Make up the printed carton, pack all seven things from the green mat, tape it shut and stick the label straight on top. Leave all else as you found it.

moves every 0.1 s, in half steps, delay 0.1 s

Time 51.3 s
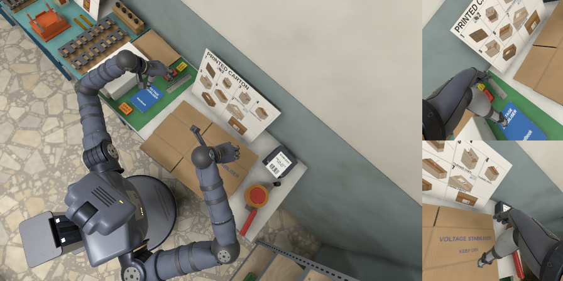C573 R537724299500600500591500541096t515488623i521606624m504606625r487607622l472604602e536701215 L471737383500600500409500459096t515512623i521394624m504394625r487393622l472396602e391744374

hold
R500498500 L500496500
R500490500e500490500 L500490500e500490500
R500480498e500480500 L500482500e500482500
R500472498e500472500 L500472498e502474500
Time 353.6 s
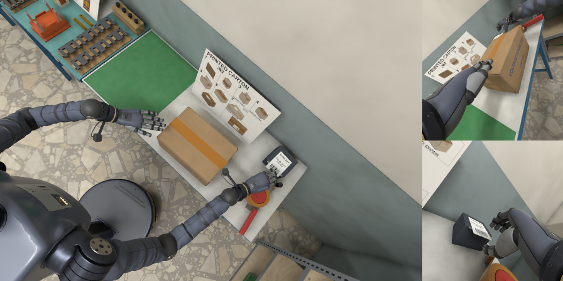C573 R594754282565570530563428529045t515517625i521576625m504577625r487577621l473579609e485741211 L454742328524597500403524501028t555396574i527356597m504350606r483358601l460377585e346733332

hold
hold
hold
R500498500
hold
R500498500
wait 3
Rt500497500i500505501m500495498r500499500
Rt500488501i498514502m501480487r500487496l501494500
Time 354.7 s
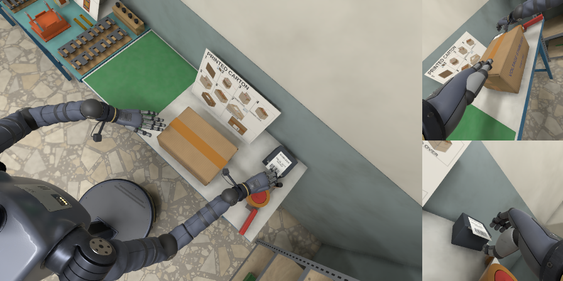C573 R595753282565570530563428529045t515517625i521577625m504577625r487577621l473579609e486741211 L454742328524597500403524501028t555396574i527356597m504350606r483358601l460377585e346733332

Rt500479500i496523500m502472471r501470479l504475492
Rt500476498i495521497m502474458r503465455l506461471
Rt500483497i496514496m502487465r503478453l505469456
Ri498507498m501496484r501493473l502487462
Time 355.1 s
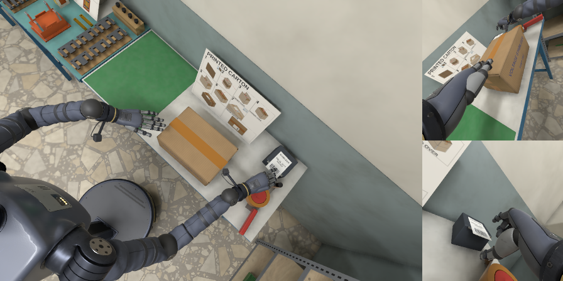C573 R595753282565570530563428529061t515497625i517599626m506547595r489546597l477551599e486741211 L454742328524597500403524501028t555396574i527356597m504350606r483358601l460377585e346733332

Rm500499494
Rm500500496r500500498l500502495
Rr500500498l500501498
R502500500t500513502i500493502r500501496
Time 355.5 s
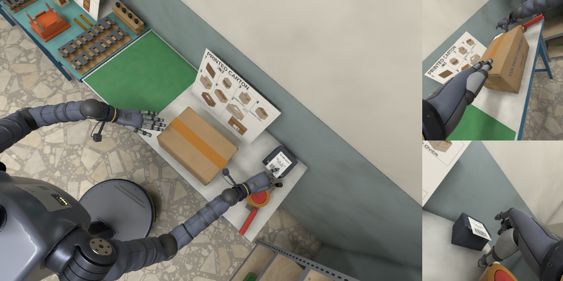C573 R595753282565570530563428529072t515488623i515606623m506543576r490539570l479539561e486741211 L454742328524597500403524501028t555396574i527356597m504350606r483358601l460377585e346733332

R504504501t500518502i500488502
R507506503i500489501
R507508503t500511500i500488500
R508508503t500512500i500489500 Lm500501500
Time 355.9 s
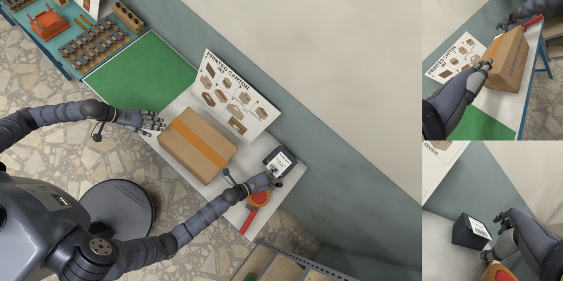C573 R595754283565570530563428529050t515504625i515594626m506544574r490540566l478539560e486741212 L454742328524597500403524501028t555396574i527356597m504350606r483358601l460377585e346733332

R511510505t500513500i500488500 Lm500497496
R513514506t500512500i500489500 Lm500496495
R516516510t500509500i500488500
R520518509t500508500i500488500
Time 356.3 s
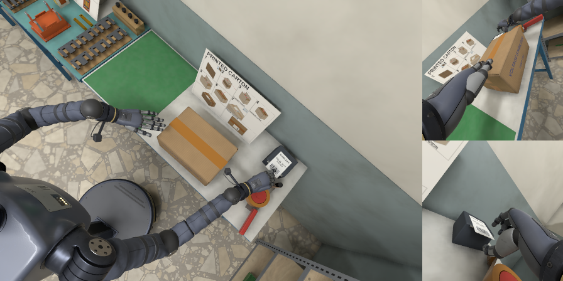C573 R598757284565570530563428529027t515519625i515578626m506544574r490540566l478539560e487740217 L454742328524597500403524501028t555396574i527356597m504350607r483358601l460377585e346733332

R520516509i500491500
R519512507t501507498i501492498r500500499l501500499
R517506508t501501500i500498500r500501500l501500500
R515502508t501504499i501495499
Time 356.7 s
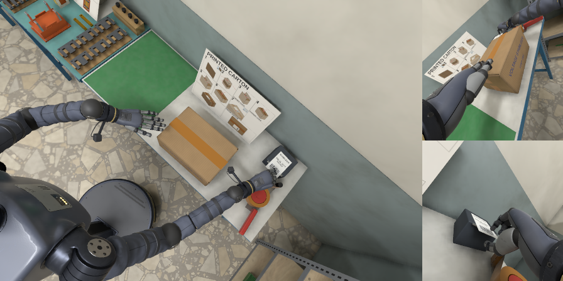C573 R603760286565570530563428529012t515528624i516566625m506543574r490540566l479539559e489738222 L454742328524597500403524501028t555396574i527356597m504350606r483358601l460377585e346733332

R513502508t501514496i502485496m500500498r500500498l500500498
R511502507t500499500i499500500m500500501r500499500l500499500
Rt500507499i500494499m500500499r500500499l500500499
Rt501510497i501492497m500500497r500500497l500500497
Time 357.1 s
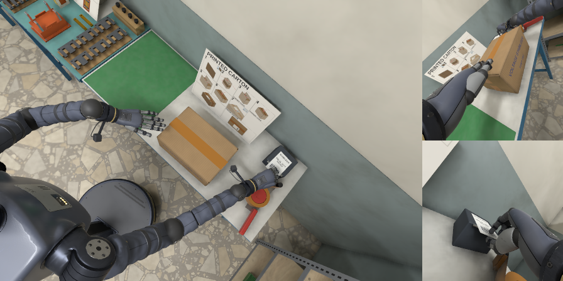C573 R605761288565570531563428529004t516533623i516560624m506543574r490540565l479539559e491736226 L454742328524597500403524501028t555396574i527356597m504350606r483358601l460377585e346733332

Rt501507498i501494498r500500497l501500497
Rt499491502i498509502m500500502r500500502l500500502
Rt499493502i499506502l500500503
Rt500500501i500500501m500500501r500501501l500501501 Lr500501500
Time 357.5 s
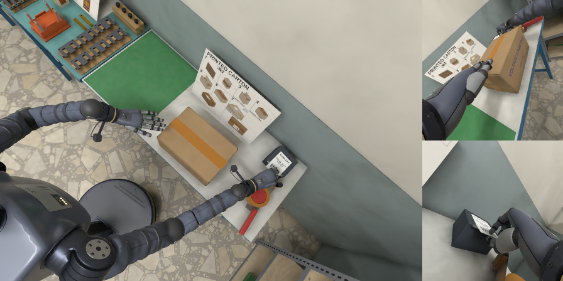C573 R605761288565570531563428529000t516537622i516558623m506543571r490540563l479539557e491736226 L454741328524597500403524501028t555396574i527356597m504350606r483358601l460377585e346733332

R500498500500498500500t501507499i501494499m500500497r500500497l501500497 Lr500497496
Rt500499501i500502501m500500501r500500501l500500501
Rt499501501i499499501r500500502
Ri499504501
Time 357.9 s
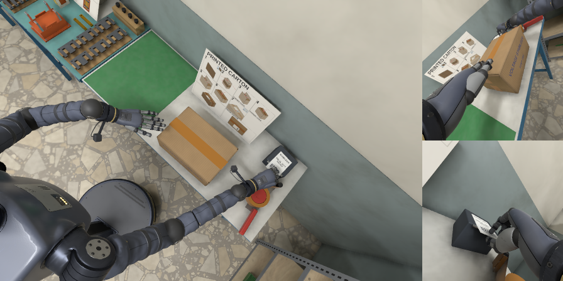C573 R605761288565570531563428530002t516535624i516561625m506543573r490540565l479539558e491736225 L454742328524597500403524501028t555396574i527356597m504350606r483358602l460377585e346733332

R500500500t500503500
Rt500504500
R500494500t500504500
R500486498
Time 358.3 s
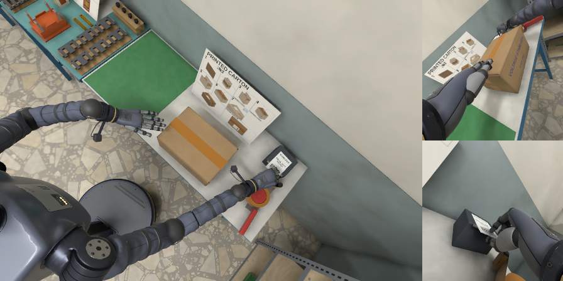C573 R605761288565570531563428530000t515538624i515562625m506544574r490540566l478539560e491736224 L454742328524597500403524501028t555396574i527356597m504350606r483358601l460377585e346733332

R500478498t500503500
R497468496t500503500
R491462495t500500499i500498500
R485454492t500504498i501493498m500500498r500500498l501500498
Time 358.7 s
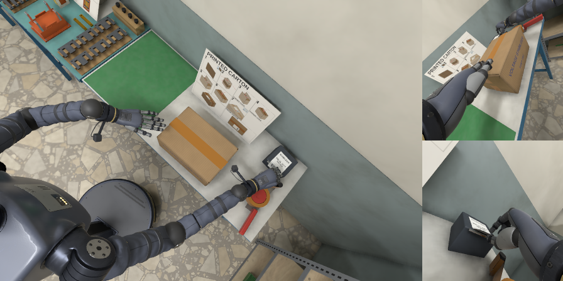C573 R605756287565570531563428530000t515541624i515563625m506544574r490540566l478539560e492736221 L454742328524597500403524501028t555396574i527356597m504350606r483358601l460377585e346733332

R480446491t500502500i501496500m499500500r499500500l501500500
R478442487t500500501i500497500r500500501e509492450
R478446489t500500501i500499501m500500501r500500501l500500501e510490454
R483456492i500497501e507492467
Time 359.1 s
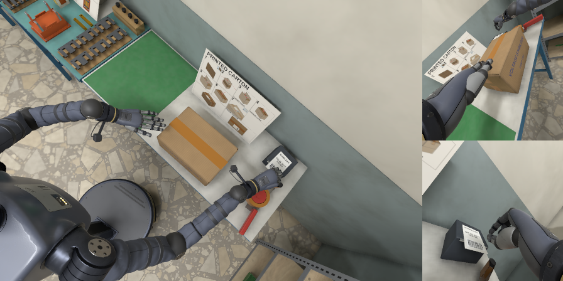C573 R601743285565570531563428530000t515543624i516558625m506543574r490540566l479539560e494734209 L454741328524597500403524501028t555396574i527356597m504350606r483358601l460377585e346733332

R489472495i500496500e505494479 L500500500
R496488499i501494500e503496490 Lm500501500
Rt500502500i501496499 Lm500497496
R500500500t500507498i501492497m500500498r500500498l500500498 Lm500496495
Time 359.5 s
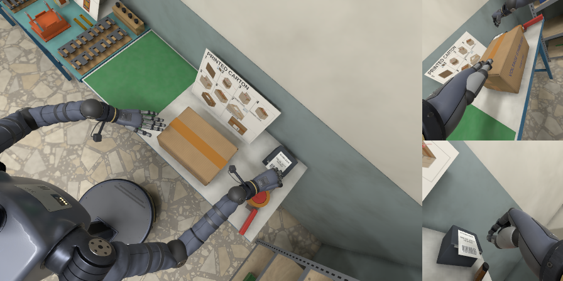C573 R599738284565570531563428530000t515542624i516555626m506544574r490540566l479539560e495733206 L454742328524597500403524501027t555396574i527356597m504352608r483358601l460377585e347733332

Rt501510497i502490496m500500497r500500497l501500497 Lr500501500
Rt500505499i500497499m500500497r500500497 Lr499497496
Rt500502499i500501500m500500498l500500499
Rt500502499i500501500m500500501r500501500l500500501
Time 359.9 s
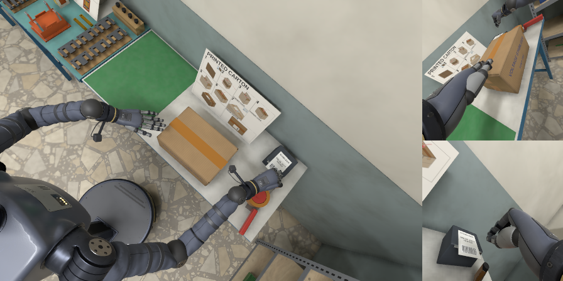C573 R599738284565570531563428530000t514540625i517551625m506544571r490540563l479539557e495733206 L454741328524597500403524501028t555396574i527356597m504350606r483359603l460377585e347733332

Rm500500502r500500502
Rl500500502 Lr500497496
Rm500500502
Rr500500501
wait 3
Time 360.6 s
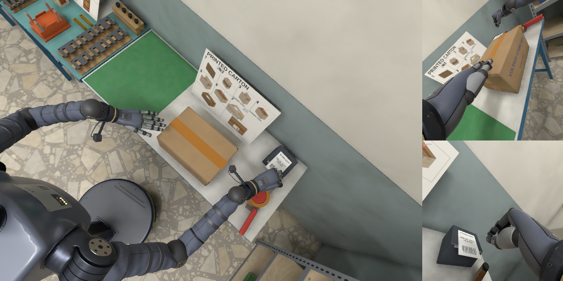C573 R599738284565570531563428530000t514539625i517551625m506543574r490540566l479539559e495733206 L454741328524597500403524501028t555396574i527356597m504350606r483358601l460377585e347733332

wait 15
Rt500503499
hold
hold
hold
hold
Lm500501500
Lm500497496
Lm500496495
hold
hold
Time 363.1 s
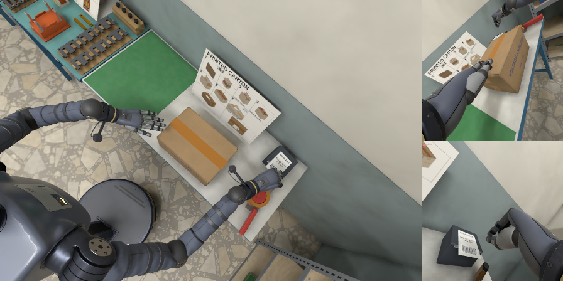C573 R599738284565570531563428530000t514539625i517551625m506543574r490540566l479539559e495733206 L454741328524597500403524501028t555396574i527356597m504350606r483358601l460377585e347733332

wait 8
R500516500
R502534502t500499499i499504501
R505546503t500491500i498513502
R505550505t500485499i498518500
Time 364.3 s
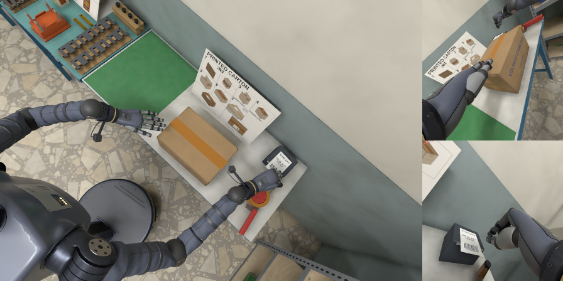C573 R599742284565570531563428530000t514539625i517551625m506543574r490540566l479539559e494735207 L454741328524597500403524501028t555396574i527356597m504350606r483358601l460377585e347733332

R505552505t500486500i498518501
R505548505i499513499
R505542505t501497500i500504499
R507536503
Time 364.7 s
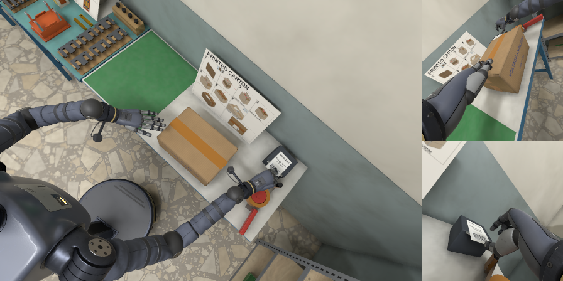C573 R600754285565570531563428530019t514524624i515571627m506544574r490540566l479539559e490738216 L454741328524597500403524501028t555396574i527356597m504350606r483358601l460377585e347733332

R510528503500502500500i500499499
R513520506
R513514508t500501500
R517506508 Lr500501500
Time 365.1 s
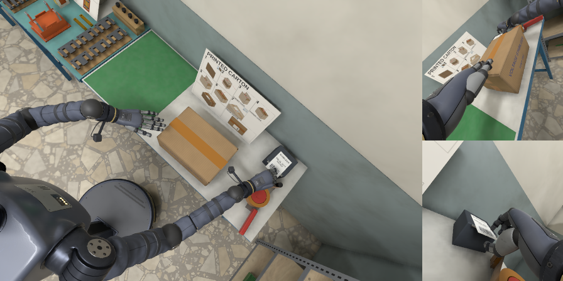C573 R603760287565570531563428530018t515524624i515570625m506544574r490540566l479539559e489738222 L454741328524597500403524501028t555396574i527356597m504350606r483358601l460377585e347733332

R517502508 Lr500497496
R513502506
R507500503
hold
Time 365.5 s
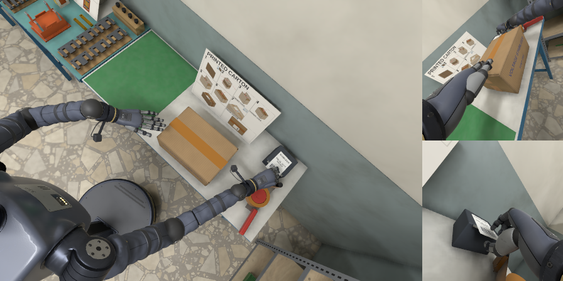C573 R606761288565570531563428529017t515525624i515570625m506544574r490540566l479539559e491736226 L454741328524597500403524501028t555396574i527356597m504350606r483358602l460377585e347733332

R500498500
hold
Rt500504500i500497500
Ri500496500
Rt500504500i500496500
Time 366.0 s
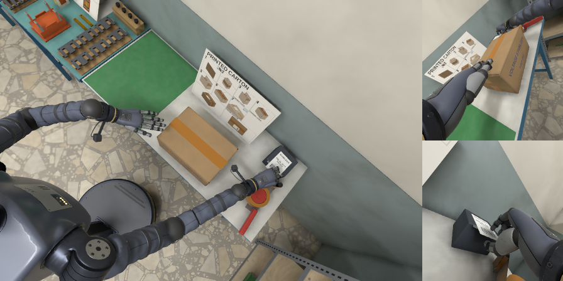C573 R606761288565570531563428529013t515527624i515568626m506543574r490540566l479539559e491735226 L454741328524597500403524501028t555396574i527356597m504350606r483358601l460377585e347733332

Rt500504500i500496500
Rt500504500i500496500
Rt500504500i500496500 Lm500501500
Rt499504500i500496500 Lm500497496
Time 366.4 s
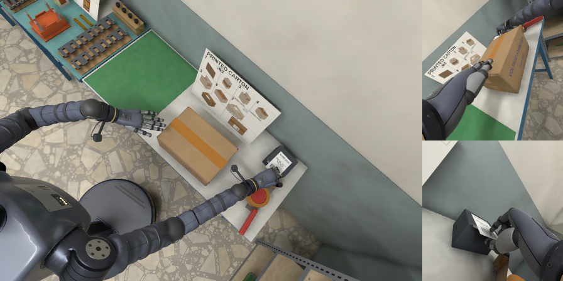C573 R606761288565570531563428529006t515532624i515563626m506543574r490540566l479539559e491735226 L454741328524597500403524501028t555396574i527356597m504351607r483358601l460377585e347733332

Rt499504500i500496500 Lm500496495
Rt500504500i501496500
Rt500504500i500495500
Rt500504500i500499500
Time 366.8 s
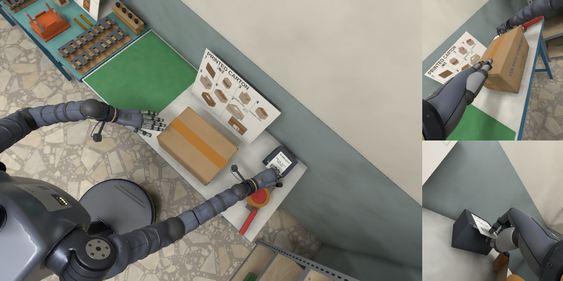C573 R606761288565570531563428529001t515536624i516560626m506543574r490540566l479539559e491735226 L454741328524597500403524501028t555396574i527356597m504350606r483358601l460377585e347733332

Rt500503499i500496499
Rt501509497i502489496m500500498r500500498l500500499
Rt502514494i503483493m500500497r500500497l501500497
Rt502514495i504482493m500500497 Lr500501500
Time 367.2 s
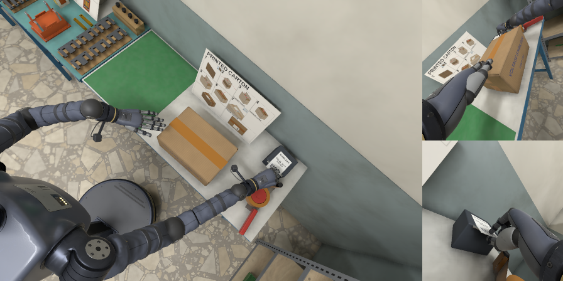C573 R606760288565569531563428529000t515540624i516558626m506544573r490540565l478539559e491736226 L454741328524597500403524501028t555396574i527356597m504350606r483358601l460377585e347733332

Rt501511496i503482493m500500497r500500497l501501497 Lr500497496
Rt500508497i502482493m500500497r500500497
Ri502481492m500500497l500500498
Rt501508497i503482493m500500497r500500497l500500498
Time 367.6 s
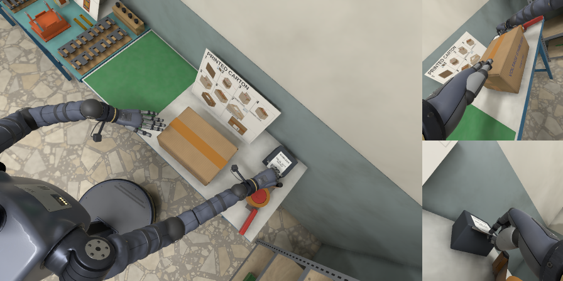C573 R606760288565569531563428529000t515543622i516557625m506544569r490540561l479540555e491735226 L454741328524597500403524501028t555396574i527356597m504350606r483358602l460377585e347733332

Rm500500497l500500498
R498506500
Rm500500497r500501498l500501498
hold
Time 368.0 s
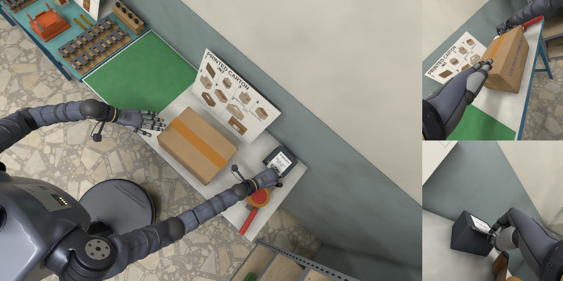C573 R606760288565569531563428529000t515543622i516557625m506544566r490540558l479540553e491735226 L454741328524597500403524501028t555396574i527356597m504350606r483358601l460377585e347733332

hold
R498502498i503482492m500501498r499501499l500501499
R498498498
R498494498
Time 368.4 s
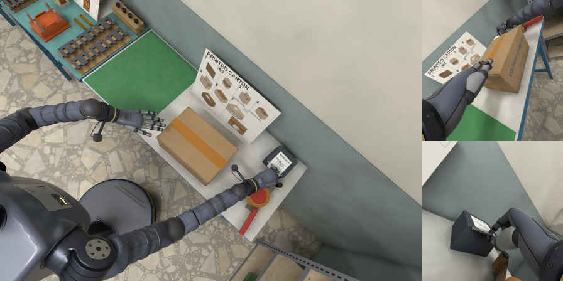C573 R606759288565569531563428529000t515543622i516556625m507545563r490542557l478542551e492735226 L454742328524597500403524501028t555396574i527356597m504350606r483358601l460377585e347733332

R498492498i503483493r500502499
R498490498
R496486499t501510496i503485494
R496488499t501511496
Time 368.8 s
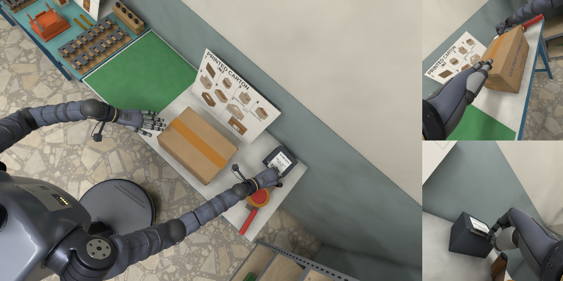C573 R606758288565570531563428529000t515542623i517553624m507545563r490543556l478542551e492735224 L454742328524597500403524501028t555396574i527356597m504350606r483358601l460377585e347733332

R498490498i502488495
hold
R502498502
hold
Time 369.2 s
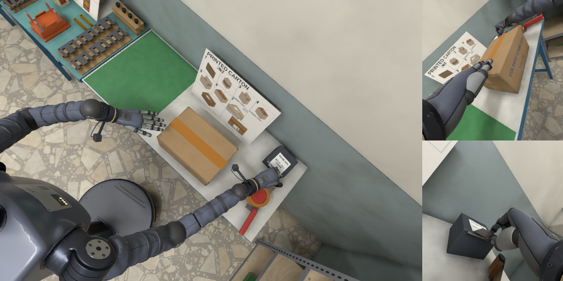C573 R606756288565570530563428529000t515542623i517552624m507545563r490543556l478542551e493735222 L454741328524597500403524501028t555396574i527356597m504350606r483358601l460377585e347733332

hold
R500488500 Lr500501500
R500476500 Lr499497496
R498468498 Lm500501500
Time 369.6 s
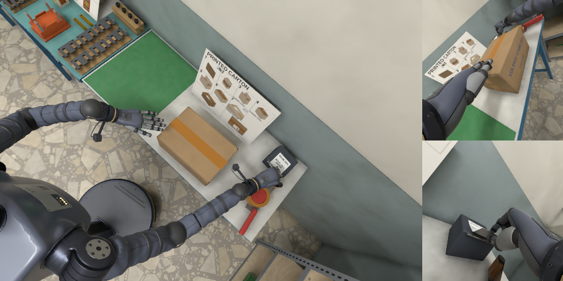C573 R606753288565570530563428529000t515542623i517552624m507545563r490543556l478542551e494734221 L454741328524597500403524501028t555396574i527356597m504350606r483360603l460377585e347733332

R491462495 Lm500497496
R485456492e512494456 Lm500496495
R480456491
R478456487 Lr500497496
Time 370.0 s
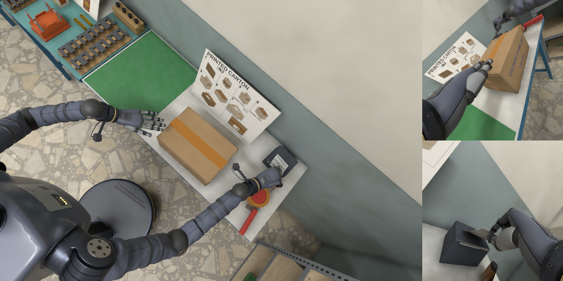C573 R603744287565570530563428529000t515542623i517552624m507545563r490543556l478542551e496733213 L454742328524597500403524501028t555396574i527356597m504350607r482358601l460377585e347733332

R478458487t502512496
R482466490
R487474494
R493486497
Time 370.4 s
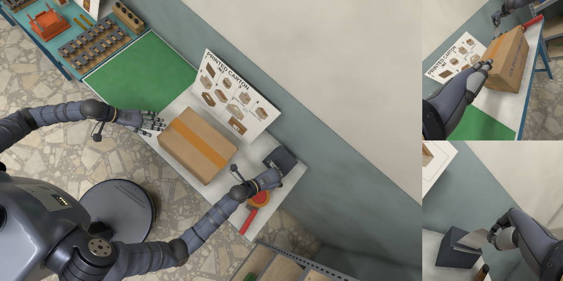C573 R599737284565570531563428529000t515542623i517552624m507545563r490543556l478542551e496732206 L454741328524597500403524501028t555396574i527356597m504350606r483358601l460377585e347733332

hold
hold
R487488496502488500500
R473472492504476499500
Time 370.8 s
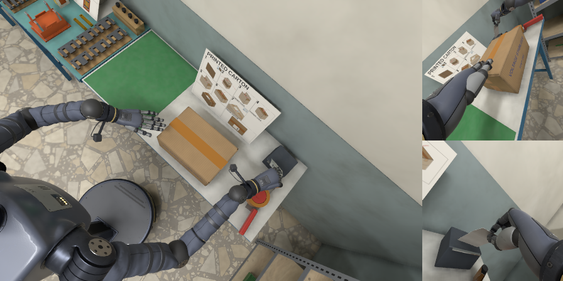C573 R598735284564569533562428531000t515542623i517553624m507545563r490543556l478542551e497731203 L454742328524597500403524501028t555396574i527356597m504350606r483358601l460377585e347733332

R458456486506462497500
R445448485508452497500
R438446489508448499500
R432450493506446501500
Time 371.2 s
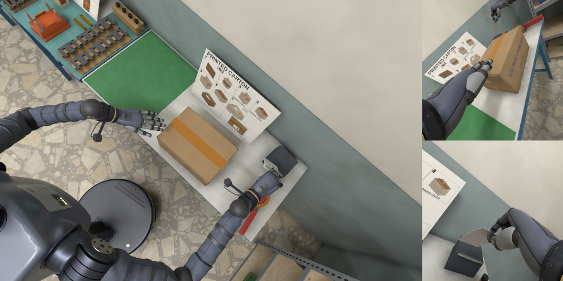C573 R587725282551566555548425546000t515542623i517553624m507545563r490543556l478542551e504715180 L454741328524597500403524501028t555396574i527356597m504350606r483358601l460377585e347733332

R426458502506444501500
R419468510508444499500
R411478517508446499500
R404484524506446499500
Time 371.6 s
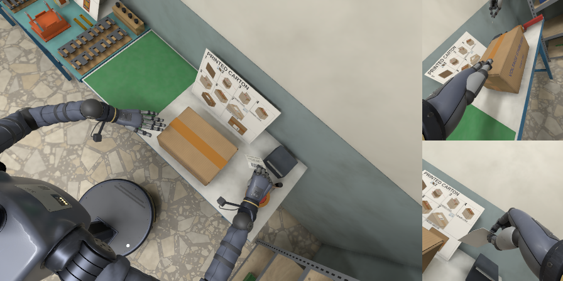C573 R568718285525563574526422557000t515542623i517553624m507545563r490543556l478542551e509693170 L454741328524597500403524501028t555396574i527356597m504350606r483358601l460377585e347733332

R399488528506444499500
R397492531508444499500
R396496533508446499500
R394496535506446499500
